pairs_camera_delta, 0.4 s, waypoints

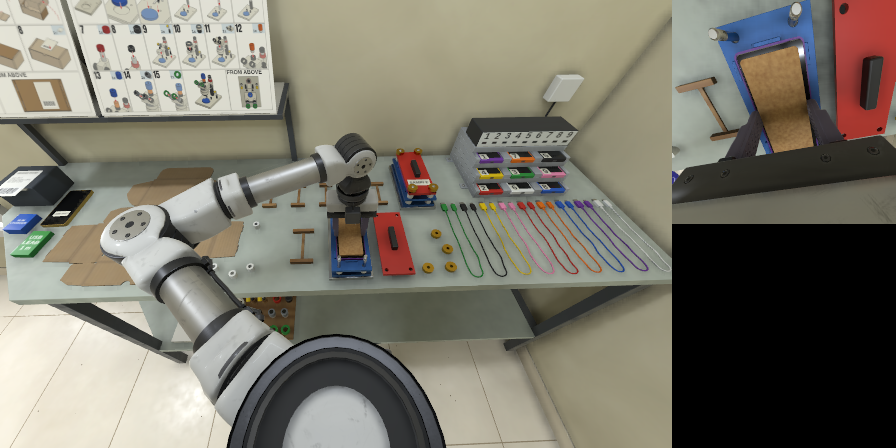R 35 16 641, 0 64 77, 100 -2 2, 57. Base. Head 0 50. Camera 569, 0 -64 -77

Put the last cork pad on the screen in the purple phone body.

position x=+0 y=+0 z=+0 rotation rx=+0.2 ry=-0.2 rz=+0.2 grip=+15 | base forward=+0 left=+0 turn_left=+0.0 | head pan=+0.2 tilt=+0.0
